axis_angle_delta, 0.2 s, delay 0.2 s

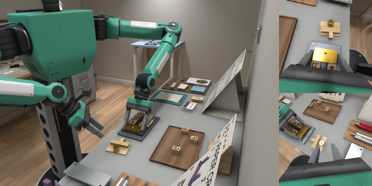R 487 -142 124, 41 49 -77, 76 -65 0, 38. L 475 57 37, 13 -57 -81, -98 -21 0, 78. Base. Camera 1024 -542 562, -59 69 -41, 77 64 -3

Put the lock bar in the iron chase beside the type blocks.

right position: 0.0 0.0 0.0
left position: 0.0 0.0 -0.1; gripper: 8.8
base: 0.0 0.0 0.0
